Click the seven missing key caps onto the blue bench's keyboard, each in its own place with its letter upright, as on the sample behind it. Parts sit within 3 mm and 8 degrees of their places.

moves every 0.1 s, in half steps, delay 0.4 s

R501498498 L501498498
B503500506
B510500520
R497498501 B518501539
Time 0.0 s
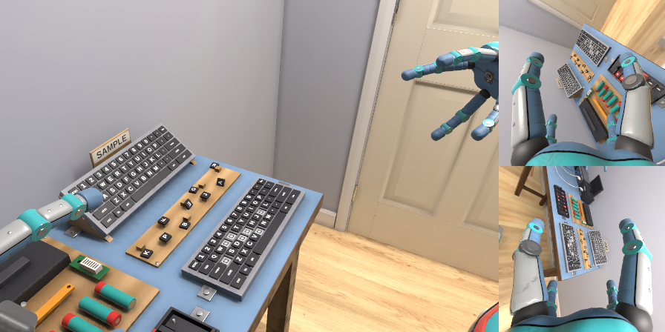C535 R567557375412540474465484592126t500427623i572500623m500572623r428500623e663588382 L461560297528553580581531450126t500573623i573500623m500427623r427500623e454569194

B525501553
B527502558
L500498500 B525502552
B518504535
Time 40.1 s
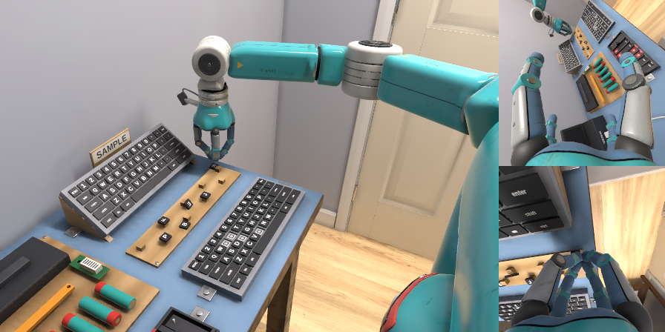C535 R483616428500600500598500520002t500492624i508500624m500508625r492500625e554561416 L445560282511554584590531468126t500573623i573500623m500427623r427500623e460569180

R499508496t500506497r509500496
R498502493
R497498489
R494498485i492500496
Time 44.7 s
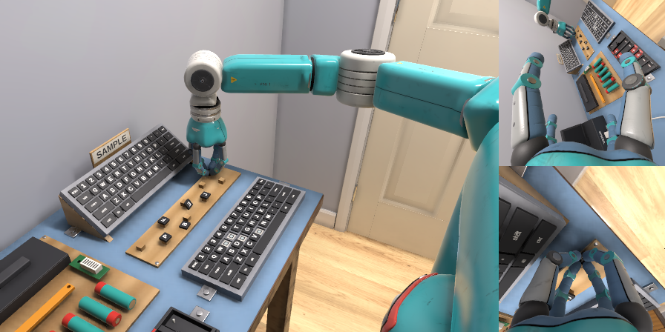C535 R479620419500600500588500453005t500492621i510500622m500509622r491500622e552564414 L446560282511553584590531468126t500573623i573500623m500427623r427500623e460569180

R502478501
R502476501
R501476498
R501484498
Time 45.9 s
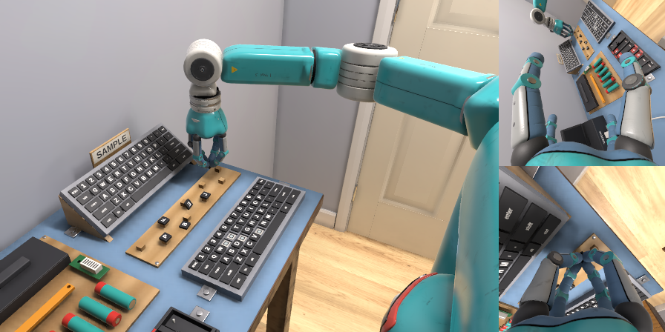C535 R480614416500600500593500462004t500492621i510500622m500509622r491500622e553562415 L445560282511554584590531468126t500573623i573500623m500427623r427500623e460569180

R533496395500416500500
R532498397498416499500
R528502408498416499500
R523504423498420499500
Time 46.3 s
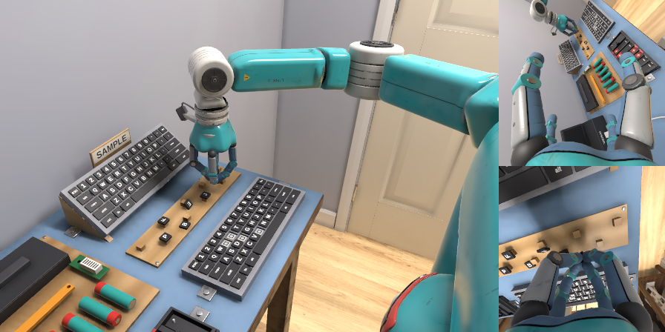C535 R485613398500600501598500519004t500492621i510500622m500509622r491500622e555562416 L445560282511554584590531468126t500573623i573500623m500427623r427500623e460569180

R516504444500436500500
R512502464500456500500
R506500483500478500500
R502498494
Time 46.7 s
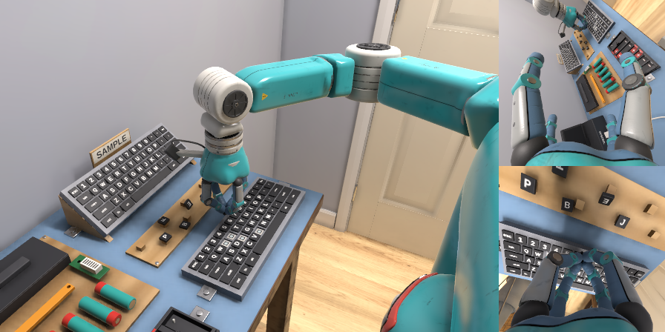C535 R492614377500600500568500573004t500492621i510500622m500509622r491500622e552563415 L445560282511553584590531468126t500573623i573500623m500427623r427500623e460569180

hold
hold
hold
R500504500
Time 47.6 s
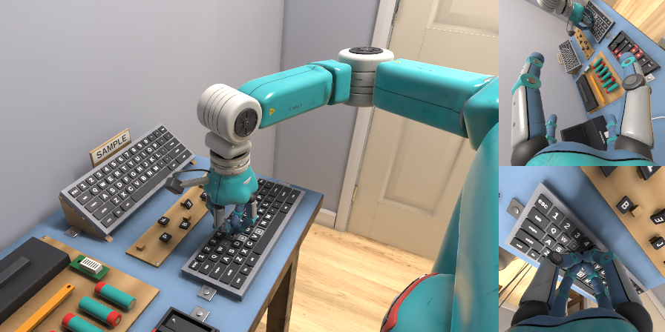C535 R493616370500600501545499590004t500492621i510500622m500509622r491500622e551564413 L445560282511554584590531468126t500573623i573500623m500427623r427500623e460569180

hold
R501504498
hold
hold
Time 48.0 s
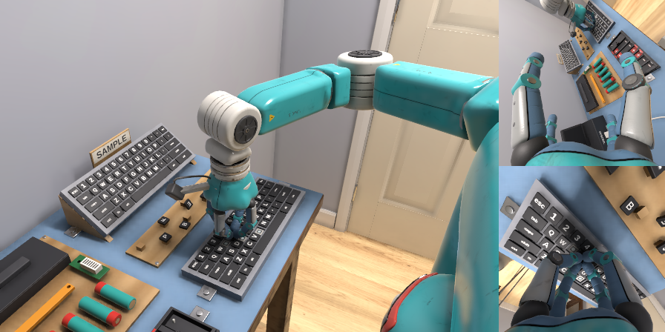C535 R493618370500600501544499590004t500492621i510500622m500509622r491500622e551565413 L446560282511554584590531468126t500573623i573500623m500427623r427500623e460569180

R501500498i492500496m500493496r508500496
R498494499t500499500i498500498m500498498r502500498
R491482501t500494502i504500501m500504501r496500501
R482468504t500493502i506500501m500506501r494500501
R463462509t500494502i506500502r494500501
R442464517m500504501
R424470521
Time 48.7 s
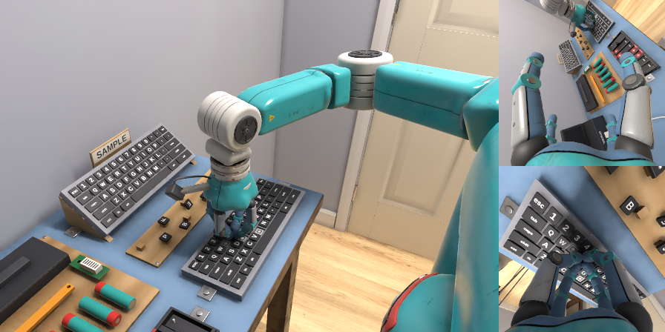C535 R493617370501600501544499590005t500491621i509500621m500509621r490500622e550565413 L445560282511554584590531468126t500573623i573500623m500427623r427500623e460569180

R417478523499500502500
R422486520
R433492518
R451498513
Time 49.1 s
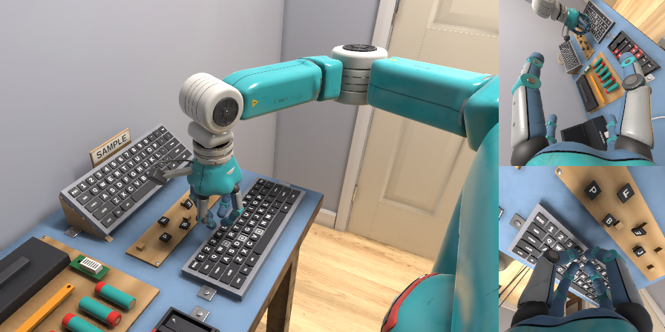C535 R483610373501600500544499590017t500485623i515500623m500515623r485500623e543561409 L446560282511554584590531468126t500573623i573500623m500427623r427500623e460569180

R470500509
R485498506
hold
hold
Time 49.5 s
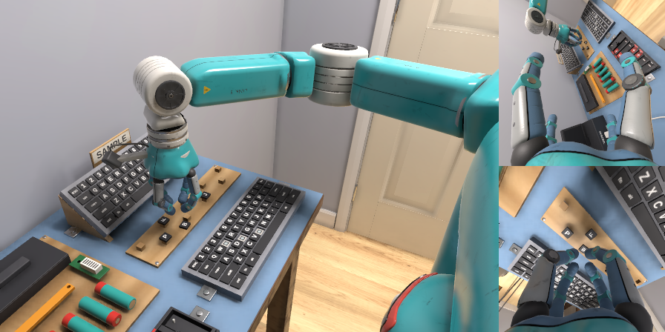C535 R467608377500600500544500590018t500484623i515500623m500515623r484500623e534559402 L445560282511554584590531468126t500573623i573500623m500427623r427500623e460569180

hold
hold
R498514499
R494530498
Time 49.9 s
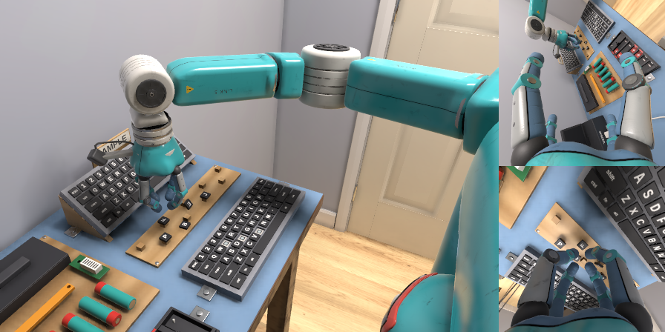C535 R464608378500600500544500590018t500484623i515500623m500515623r484500623e532559401 L445560282511554584590531468126t500573623i573500623m500427623r427500623e460569180

R496536499
R498532499
R501522498
R503514499
hold
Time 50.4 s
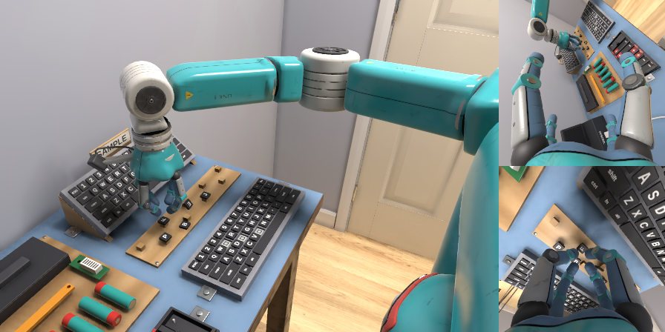C535 R463613378500600500544500590018t500484623i515500623m500515623r484500623e532561400 L445560282511554584590531468126t500573623i573500623m500427623r427500623e460569180

hold
Rt500505500i496500500m500496500r504500500
Rt500506500i495500500r505500500
Rt500506500i495500500m500495500r505500500
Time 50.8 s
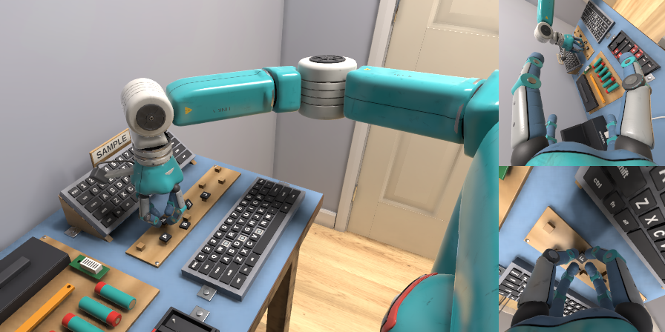C535 R462618378500600500544500590018t500484623i515500623m500515623r484500623e532563399 L445560282511554584590531468126t500573623i573500623m500427623r427500623e460569180

Rt500501500i499500500m500499500r505500500
Rt500504497i495500497m500495497r504500497
Rt500507496i490500495m500490495r509500495
Rr507500495
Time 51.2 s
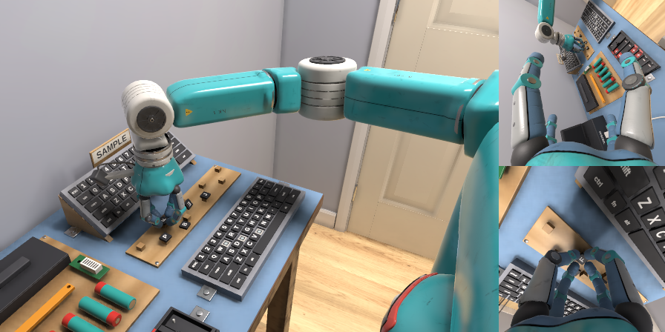C535 R463618378500600500544500590012t500488624i513500624m500514624r487500623e532563399 L445560282511554584590531468126t500573623i573500623m500427623r427500623e460569180

Rr506500497
R502498501t500504498i492500496m500493496r507500496
R502496501i491500495m500492495r508500495
R503492499m500492496r508500496
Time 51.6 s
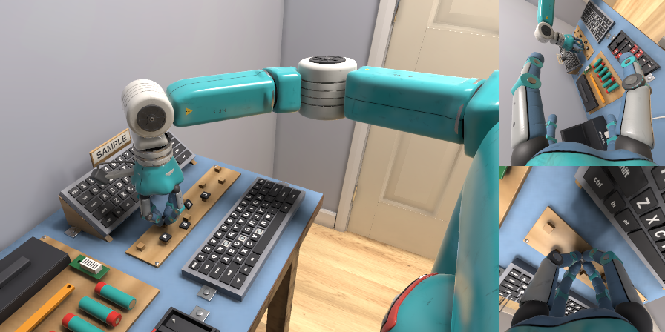C535 R462618378500600501544500590004t500492622i510500622m500510622r490500622e532563399 L446560282511553584590531468126t500573623i573500623m500427623r427500623e460569180

R501488498
R501486498
R503486499
R502486501
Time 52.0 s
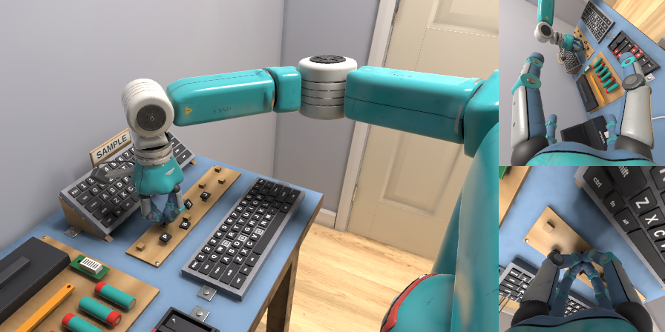C535 R463617378500600501544500590004t500492622i510500622m500510622r490500622e532563400 L445560282511554584590531468126t500573623i573500623m500427623r427500623e460569180

hold
hold
hold
R516494495500520500500
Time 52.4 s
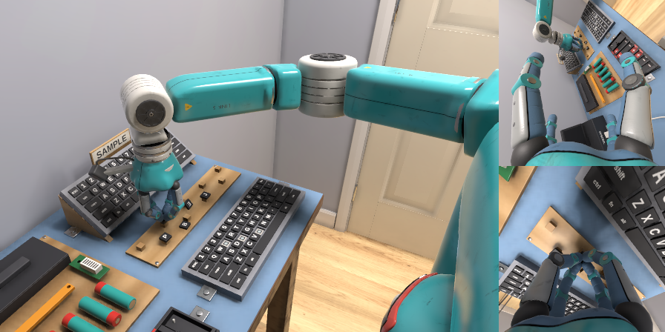C535 R463615378500600501544500590004t500492622i510500622m500510622r490500622e532562400 L445560282511554584590531468126t500573623i573500623m500427623r427500623e460569180

R533492490500542500500
R551490487500562500500e531512527
R562490485499576497500e539518530
R569492483499582497500
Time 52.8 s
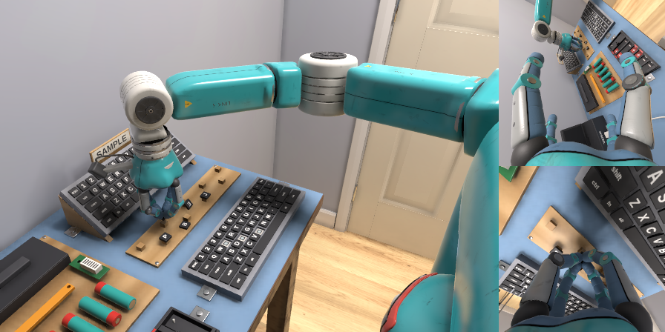C535 R462615378500600500544500590004t500492622i510500622m500510622r490500622e532562400 L445560282511554584590531468126t500573623i573500623m500427623r427500623e460569180

R576494481500584500500
R578496480500584500500
R576498479501584498500
R567502482501584498500
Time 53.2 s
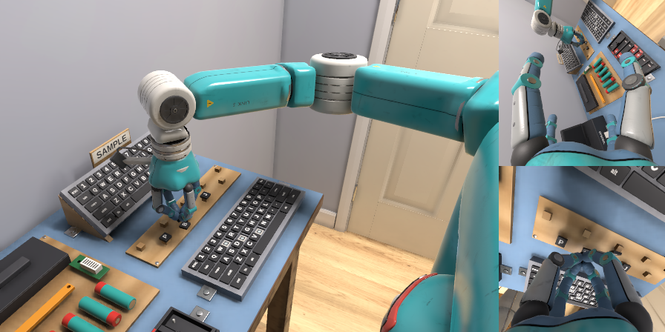C535 R474613375500600500582500557004t500492622i510500622m500510622r490500622e541564407 L445560282511554584590531468126t500573623i573500623m500427623r427500623e460569180

R556504485501582498500
R541504490501566498500
R527504494500544500500
R514500496500524500500
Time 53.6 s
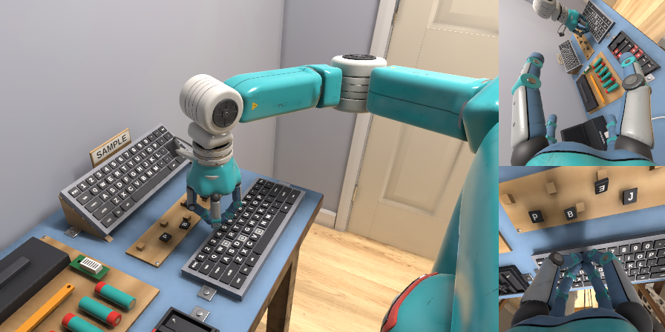C535 R490613371500600500600500498004t500493622i510500622m500510622r490500622e550567413 L446560282511553584590531468126t500573623i573500623m500427623r427500623e460569180

R505498497
hold
hold
hold
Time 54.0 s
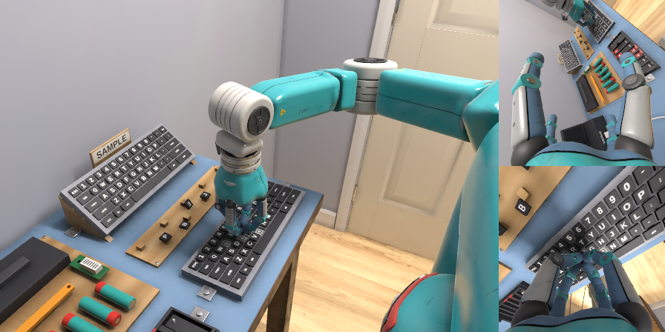C535 R498614369500600500590500457004t500493622i510500622m500510622r490500622e554569414 L445560282511553584590531468126t500573623i573500623m500427623r427500623e460569180

R501504498
R499510497
R499512497
R501510498
R503510499
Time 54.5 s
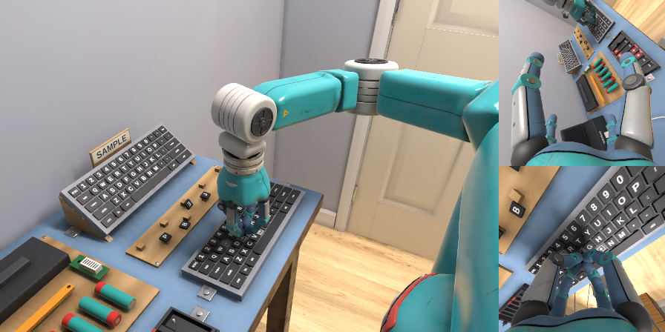C535 R498614369500600500589500455004t500493622i510500622m500510622r490500622e554569414 L446560282511554584590531468126t500573623i573500623m500427623r427500623e460569180

R502510501
hold
R501506498
hold
